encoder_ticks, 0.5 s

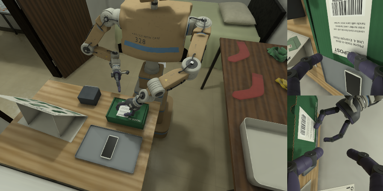R joints 14 46 -98 125 69 -5 14, 339 -154 157, 91 42 -4, 4 0 100, 40, tips 0 -29 146, 0 28 147. L joints 77 -1 -91 55 -45 9 51, 479 -89 106, 10 -64 -76, 8 77 -63, 42, tips 0 29 146, 0 -29 147. Torso joints 496. Base. Camera 914 157 895, -59 -15 -79, -24 97 0
2211,2572,928,3475,2838,1995,2210,40,0,-29,146,0,28,147,2928,2042,1008,2670,1536,2145,2629,42,0,29,146,0,-29,147,496,0,0,2048

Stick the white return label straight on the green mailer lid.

2211,2573,927,3473,2838,1997,2213,40,0,-29,146,0,28,147,2896,2159,1018,3014,1526,1956,2768,50,0,38,147,0,-29,147,497,0,0,2048
